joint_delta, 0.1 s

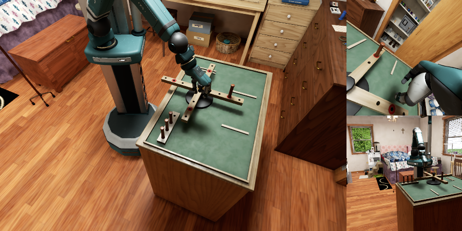R joints -53 31 97 15 -2, 424 506 171, 2 0 -100, 58 81 1, 16, tips 15 25 124, 16 69 125, 6 43 74. Torso joints 650. Base. Camera 1004 405 767, -61 -2 -79, -2 100 -1

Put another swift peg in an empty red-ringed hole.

R546477561466498501t500500500i500500500m500500500 B500500500
